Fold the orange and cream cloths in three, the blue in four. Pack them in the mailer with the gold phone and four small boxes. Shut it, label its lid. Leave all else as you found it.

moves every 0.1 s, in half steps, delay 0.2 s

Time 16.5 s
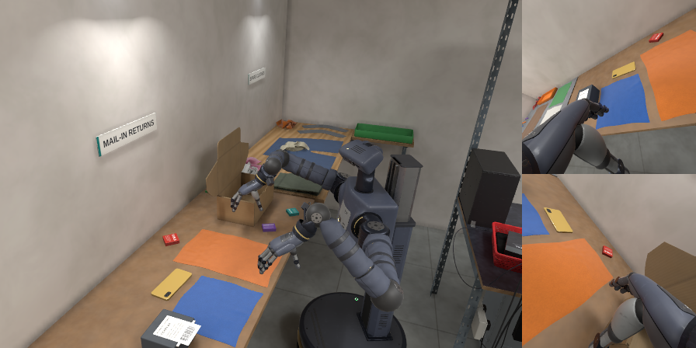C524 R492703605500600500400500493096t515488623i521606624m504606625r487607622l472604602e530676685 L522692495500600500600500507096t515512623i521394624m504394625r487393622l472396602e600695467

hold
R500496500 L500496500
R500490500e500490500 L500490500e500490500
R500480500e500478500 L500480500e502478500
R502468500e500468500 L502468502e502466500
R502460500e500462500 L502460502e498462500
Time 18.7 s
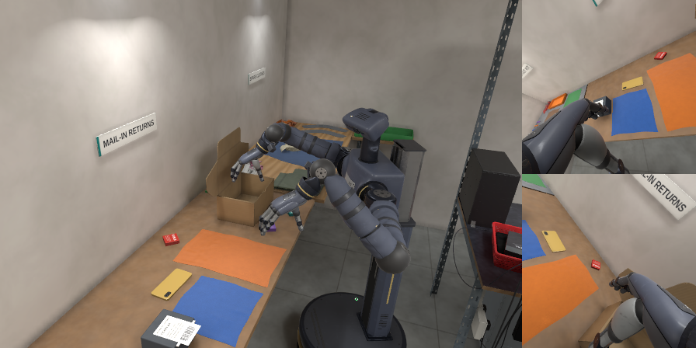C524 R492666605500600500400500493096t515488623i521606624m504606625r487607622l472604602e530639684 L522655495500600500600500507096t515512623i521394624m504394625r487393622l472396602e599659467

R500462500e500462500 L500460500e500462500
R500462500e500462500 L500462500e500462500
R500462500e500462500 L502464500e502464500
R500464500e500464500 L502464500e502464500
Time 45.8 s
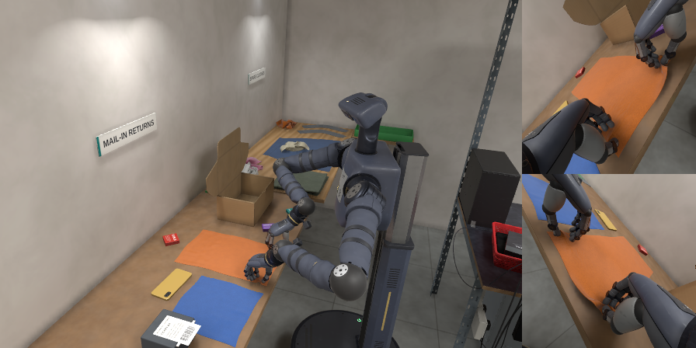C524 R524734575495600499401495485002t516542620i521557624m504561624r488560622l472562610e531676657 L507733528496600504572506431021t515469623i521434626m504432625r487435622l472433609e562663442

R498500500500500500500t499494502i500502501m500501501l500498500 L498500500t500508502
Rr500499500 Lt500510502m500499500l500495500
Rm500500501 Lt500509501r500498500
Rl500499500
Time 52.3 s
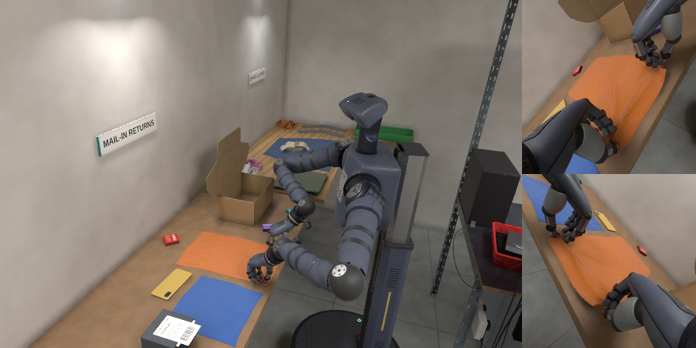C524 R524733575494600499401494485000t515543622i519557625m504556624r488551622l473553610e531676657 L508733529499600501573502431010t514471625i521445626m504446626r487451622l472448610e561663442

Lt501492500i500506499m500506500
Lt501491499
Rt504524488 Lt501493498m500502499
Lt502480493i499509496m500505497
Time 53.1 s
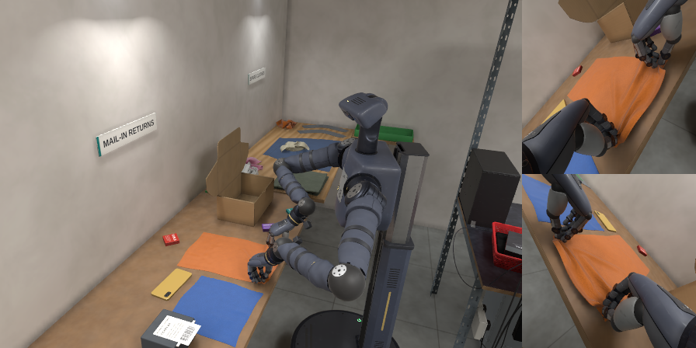C524 R524733575494600499401494485000t515543622i519557625m504556624r488551622l473553610e531676657 L508733529499600501573502431000t514462625i521451625m505453625r487453621l472451610e561663442

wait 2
R498496502 L498500500
R496488502 L496492502
R494480500i501483493m500493497 L496486504
R494476500 L496480506
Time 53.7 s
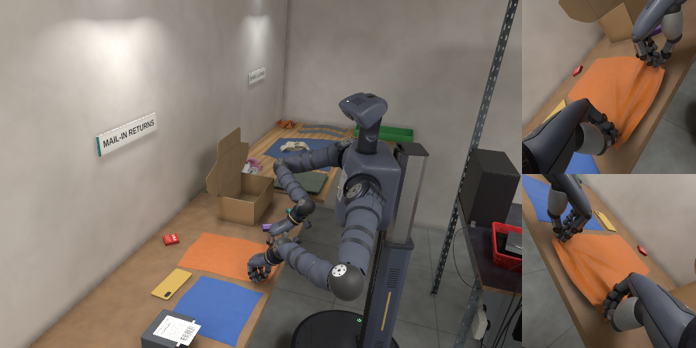C524 R524732575495600499401495485000t515543622i519557625m504555624r488551622l473553610e531676657 L508732529499600501573502431000t515460624i522451625m505452626r487453621l472451610e561663442

R490470502500502500500 L492472506500498500500
R484466504500502498500 L484466508500496500500
R480462506500504498500e492472506 L480464508500496500500
R480462506500504498500m501493497e492470506 L480462508500496500500
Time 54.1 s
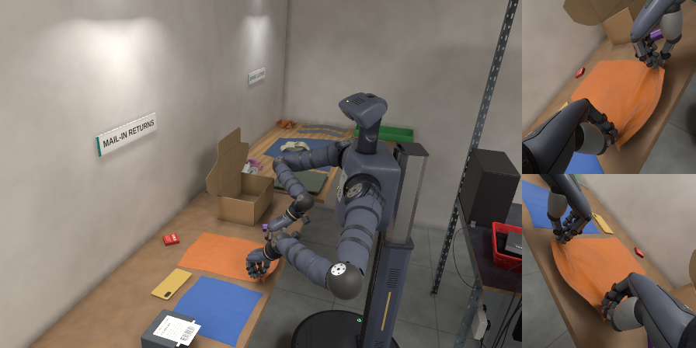C524 R522727575495600499401495486000t516543622i522556625m504555624r488551622l473553610e531674658 L507727530499600501573502432000t514459624i522451625m505452626r487453621l472451610e560663442

R480464506500504498500e494474506 L482462508500494500500
R480464506 L480462508500494500500
R480464506502502498500 L480464510500494498500
R480462506502504496500 L480464508
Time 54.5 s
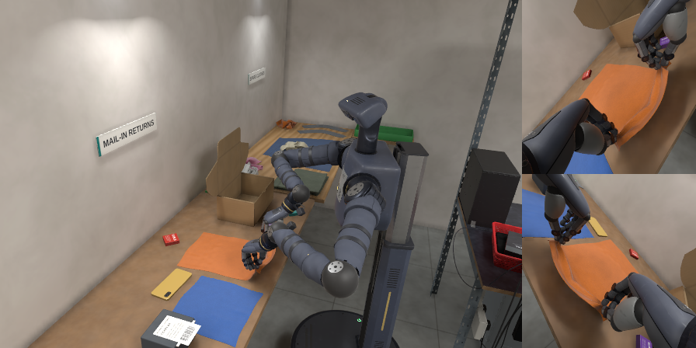C524 R517718577496600499401496489000t516543622i522556625m504555624r488551622l473553610e529667660 L502718532499600501576502435000t514459624i522451625m505452626r487453621l472451610e556662444

R480462506 L480462508498496500500
R480462506500504498500 L482462508498494500500
R482464506500504498500 L482464508500494500500
R482464506500504498500 L480464508500494500500
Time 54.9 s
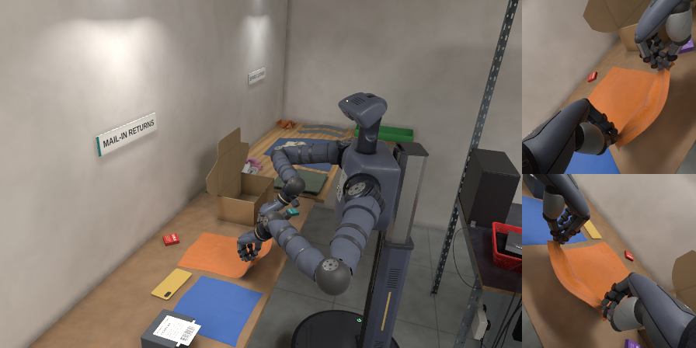C524 R513710578499600500400499491000t516543622i522556625m504555624r488551622l473553610e528662661 L498710534500600500579500438000t515459624i522451625m505452626r487453621l472451610e552662446

R480464506e496470506 L480464508500494500500
R480462506500504498500 L480462508500494500500
R480462506 L482462508500496500500
R482466506500504498500 L482466508498496500500
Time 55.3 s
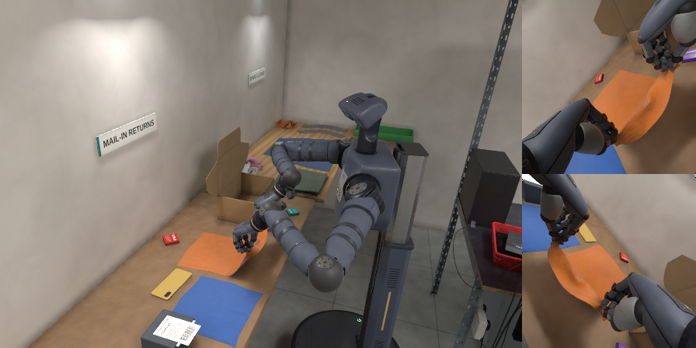C524 R509702580500600500400500494000t516543622i522556625m504555624r488551622l473553610e527656662 L493702536500600501581500442000t514459624i522451625m505452626r487453621l472451610e547662448

R490480504 L488478506
R496492502
hold
hold
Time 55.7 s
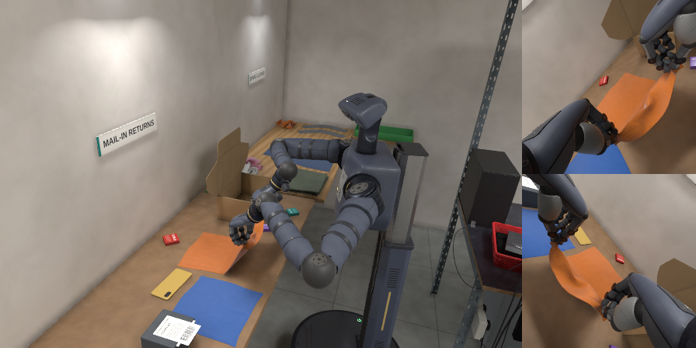C524 R506697580501600500400501496000t516543622i522556625m504555624r488551622l473553610e527654662 L491697537500600500582500443000t514459624i522451625m505452626r487453621l472451610e544661450

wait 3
R508488498 L508488496500500498500
R514478496500500498500 L516476492500500496500
R518472494500502496500 L518472492498500496500
R518472494502502496500 L516472492
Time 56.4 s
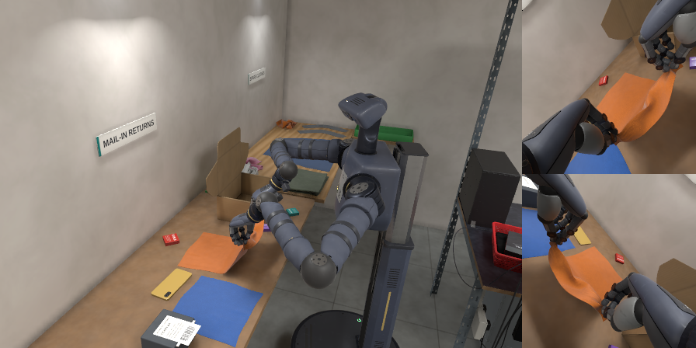C524 R507695580501600500400501496000t516543622i522556625m504555624r488551622l473553610e527653662 L492696536501600500582499443000t515459624i522451625m505452626r487453621l472451610e545660450

R518472494502500496500 L516472492498500496500
R518472494500500496500e494466494 L516472492498500496500
R518474496500502496500e496448494 L516472492498500496500e502480496
R518472496500502496500e498444494 L516470492498500496500
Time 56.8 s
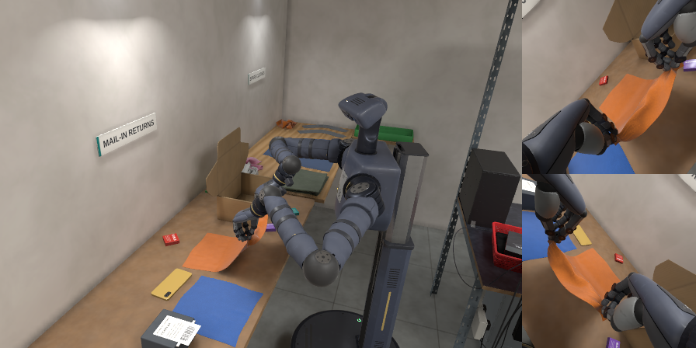C524 R511689579504600501400504497000t516543622i522556625m504555624r488551622l473553610e525648659 L496690534503600498582496443000t514459624i522451625m505452626r487453621l472451610e545658449

R518472494500502496500e498448494 L516470492498500498500
R518474494e500456490 L518474492498500496500
R516474494500502496500e502456490 L518474492498500496500
R514474494e502458494 L514474494498500496500
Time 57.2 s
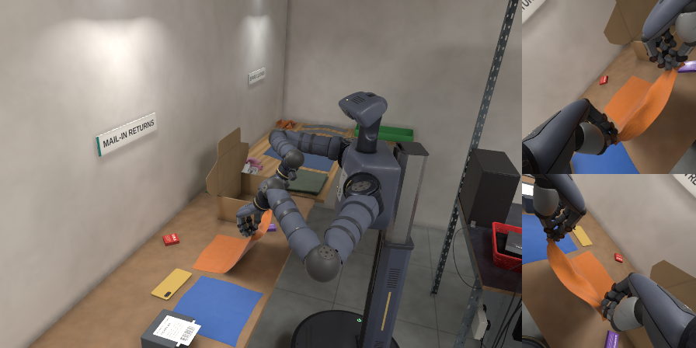C524 R515684578507600500400507498000t516543622i522556625m504555624r488551622l473553610e525639658 L499684533505600497582494443000t515459624i522451625m505452626r487453621l472451610e546653448

R510482498e502472498 L508482496
Re502488500
hold
hold
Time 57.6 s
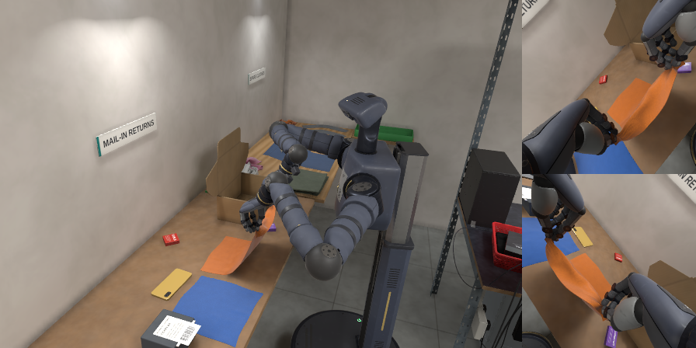C524 R518679577508600500400508499000t516543622i522556625m504555624r488551622l473553610e525631657 L502679531508600496582491443000t514459624i522451625m505452626r487453621l472451610e546652447

L500500500
R500500500
hold
hold
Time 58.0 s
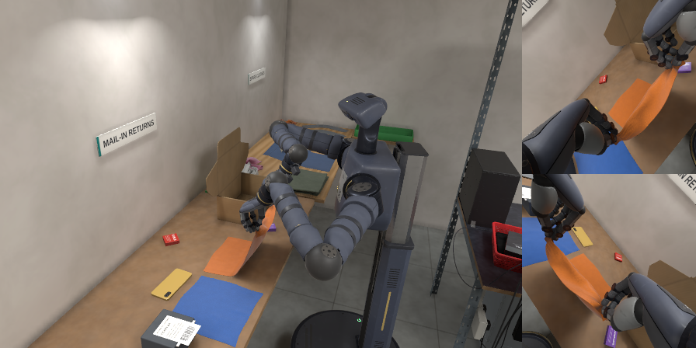C524 R518679577508600500400508499000t516543622i522556625m504555624r488551622l473553610e525631657 L502679531508600496582491444000t514459624i522451625m505452626r487453621l472451610e546652447

hold
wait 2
R488500504 L488500504
R476500508 L476500508
R470500511 L470500513
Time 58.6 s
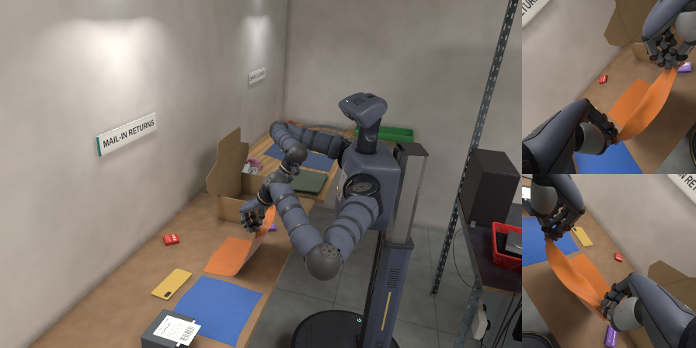C524 R518679577508600500400508499000t516543622i522556625m504555624r488551622l473553610e525631657 L502679531508600496582491444000t514459624i522451625m505452626r487453621l472451610e546652448

R470500511 L470500513498500502500
R470500511 L472500511
R472500511 L472500509
R472500511 L470500509
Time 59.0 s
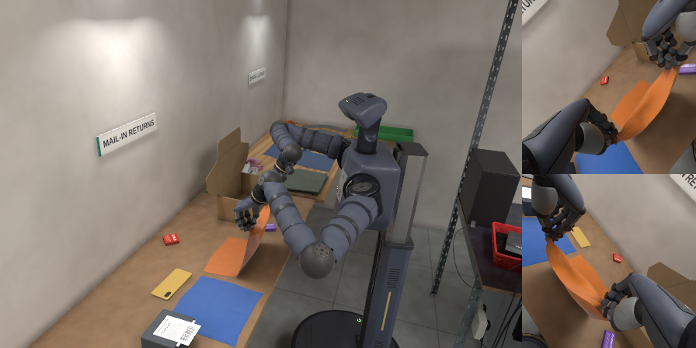C524 R511679579509600500400509499000t516543622i522556625m504555624r488551622l473553610e527632660 L495679533507600495582491444000t514459624i522451625m505452626r487453621l472451610e541653451

R472500511 L470500511
R470500511 L472500511
R472500511 L472500511
R472500511 L472500509
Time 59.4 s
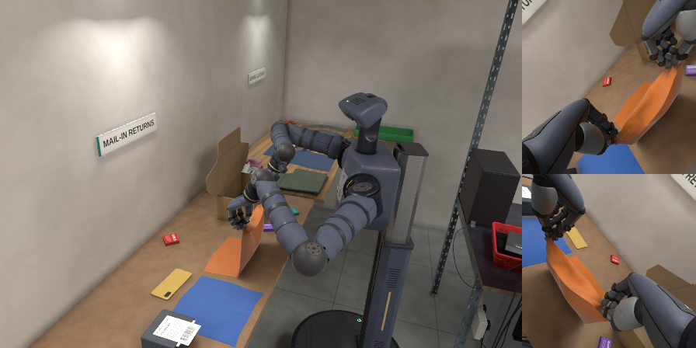C524 R505679581509600500400509499000t516543622i522556625m504555624r488551622l473553610e527633663 L489679535507600495582491444000t514459624i522451625m505452626r487453621l472451610e536654455

R472502509 L472500511
R474508509 L474508509
R476516508 L476518508
R478522508 L478522506
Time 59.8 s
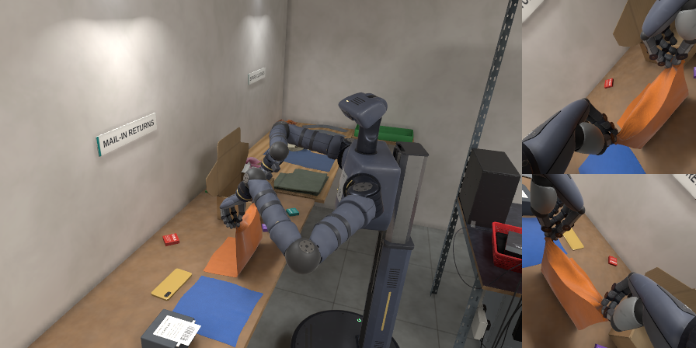C524 R499680583508600500400508499000t516543622i522556625m504555624r488551622l473553610e528634664 L483679538507600495582491444000t514459624i522451625m505452626r487453621l472451610e533655458

R478522508 L478522508
R480522508e502508506 L478522508
R478522508e502506506 L480522508
R478520506500500500500 L480522506
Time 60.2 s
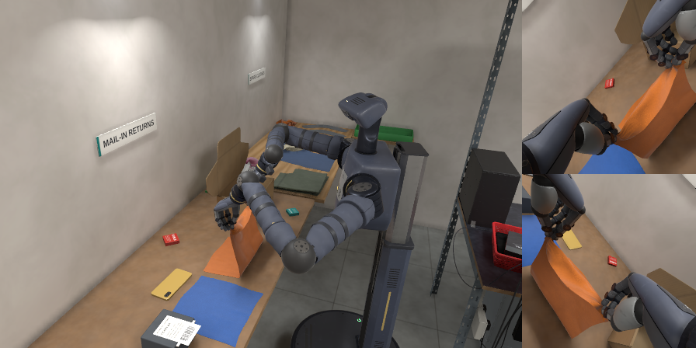C524 R494684585509600500400509499000t516543622i522556625m504555624r488551622l473553610e528637665 L478684539507600495582491444000t514459624i522451625m505452626r487453621l472451610e531657460

R478522506 L478522508
R478522506 L478522506
R478522508 L478522508
R480522508 L478522508
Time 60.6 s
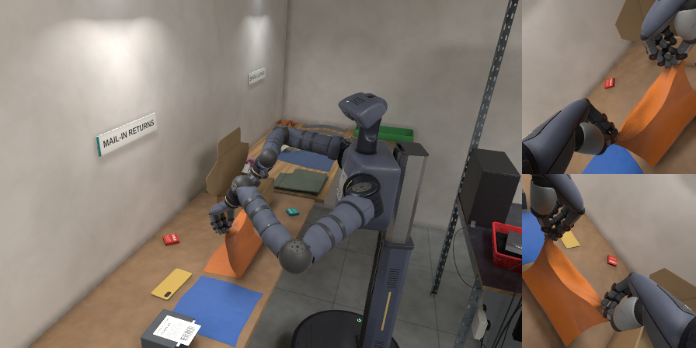C524 R489689587509600501400509499000t516543622i522556625m504555624r488551622l473553610e528640666 L473689541507600495582491444000t514459624i522451625m505452626r487453621l472451610e529660463

R480522508 L478520508
R478522508 L478520508
R478520508 L478522508
R478520508 L478522506
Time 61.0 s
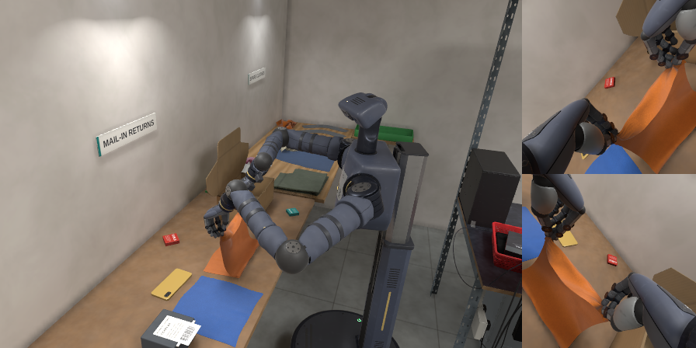C524 R485693588509600501400509499000t516543622i522556625m504555624r488551622l473553610e528642667 L469693542507600495582491444000t514459624i522451625m505452626r487453621l472451610e528661465

R478522506 L480522506
R478522508 L480522506
R478522508 L478522508
R478522508 L478520508
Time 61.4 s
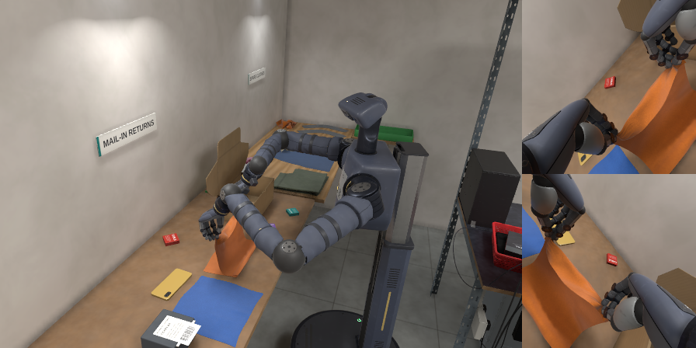C524 R480699590509600500400509499000t516543622i522556625m504555624r488551622l473553610e528645667 L463699544507600495582491444000t514459624i522451625m505452626r487453621l472451610e525664469

R478522506 L478520508e492502512
R478520506 L478522508
R478520506 L478522506
R480522506 L478522506
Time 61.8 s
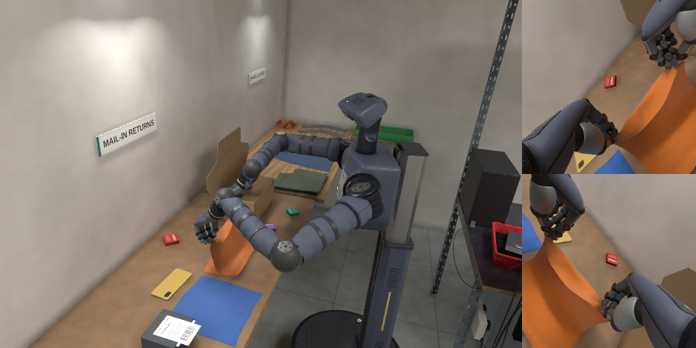C524 R475703592509600500400509499000t516543622i522556625m504555624r488551622l473553610e528647666 L459703546507600495582491444000t514459624i522451625m505452626r487453621l472451610e524665471

R480522508e498504496 L478520508
R478522508 L478520508
R478520508 L478522506
R478522508 L480522508
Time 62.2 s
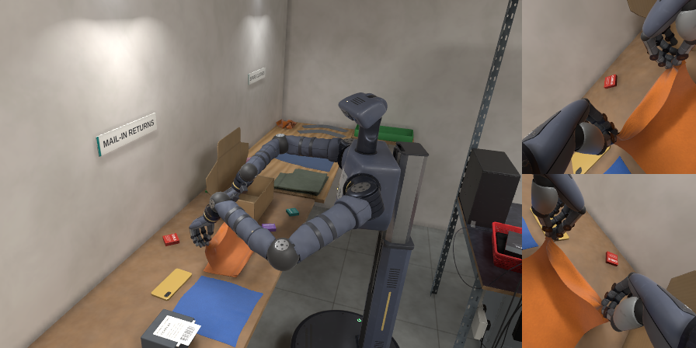C524 R470708594509600501400509499000t516543622i522556625m504555624r488551622l473553610e528650665 L454708548507600495582491444000t514459624i522451625m505452626r487453621l472451610e521668476

R480520508 L482520508
R488512504 L488512504
hold
hold
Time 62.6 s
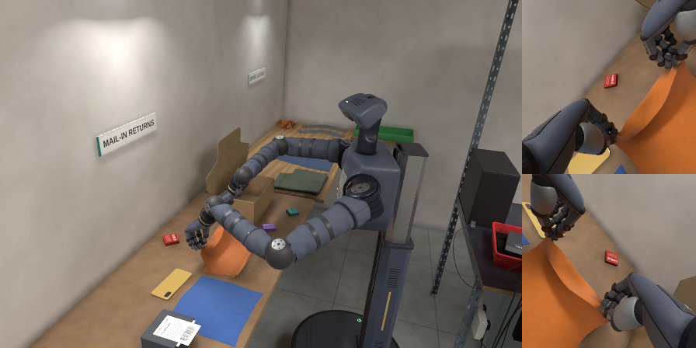C524 R465713595509600500400509499000t516543622i522556625m504555624r488551622l473553610e528652664 L449713549507600495582491444000t514459624i522451625m505452626r487453621l472451610e520669479

hold
hold
R500490500 L500490500
R502480500 L502480500
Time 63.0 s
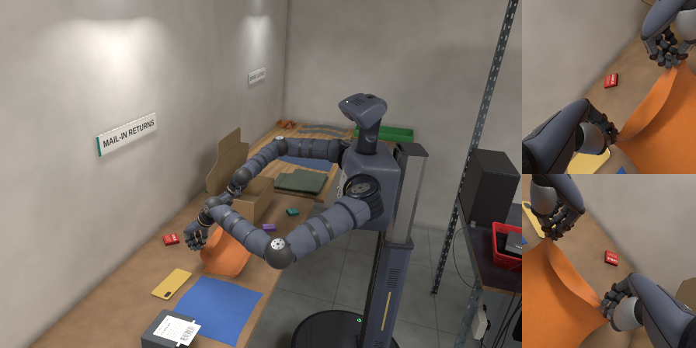C524 R465713595509600500400509499000t516543622i522556625m504555624r488551622l473553610e528652664 L449713549507600495582491444000t514459624i522451625m505452626r487453621l472451610e520669479

R504474500 L504474500
R504476500 L504476500
R502476500 L502476500
R502476500 L500476498
